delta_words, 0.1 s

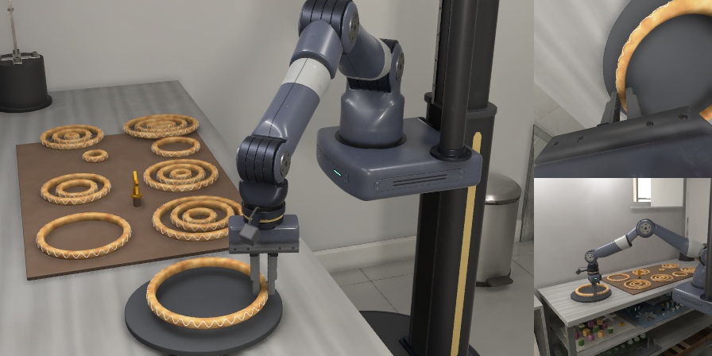R -8 680 1141, 0 100 0, -100 0 -4, 13. Base. Camera 725, 0 39 92, 100 0 0

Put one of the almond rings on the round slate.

R left 1 down 5 near 3 tipaway 0 close 13 B500500500
